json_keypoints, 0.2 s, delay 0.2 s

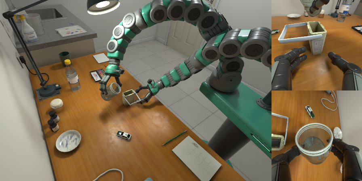R 729 -344 884, 34 57 -75, 81 22 54, 60, tips 0 -42 145, 12 34 146, -12 36 147. L 562 -356 782, 88 -10 -47, -12 -99 0, 57, tips 0 39 145, 12 -35 147, -12 -34 146. Camera 825 223 1415, -29 -68 -67, -93 36 4
{"right": {"points": [688.1, -412.0, 973.1, 696.8, -352.3, 862.0, 761.8, -334.9, 905.1], "thumb": [0.0, -41.9, 145.3], "index": [11.5, 34.1, 146.1], "middle": [-11.5, 36.3, 146.6]}, "left": {"points": [456.7, -344.0, 839.0, 557.3, -394.5, 782.4, 566.4, -318.4, 782.5], "thumb": [0.0, 39.0, 145.4], "index": [11.5, -35.4, 147.0], "middle": [-11.5, -34.1, 146.4]}}

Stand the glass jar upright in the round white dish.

{"right": {"points": [743.9, -372.3, 973.3, 765.9, -303.8, 871.8, 823.5, -307.9, 902.7], "thumb": [0.0, -10.3, 137.5], "index": [11.5, 10.3, 140.1], "middle": [-11.5, 11.4, 140.7]}, "left": {"points": [428.0, -295.1, 859.4, 504.3, -375.9, 794.0, 539.9, -288.3, 795.6], "thumb": [0.0, 46.0, 145.4], "index": [11.5, -45.4, 146.9], "middle": [-11.5, -45.5, 146.4]}}
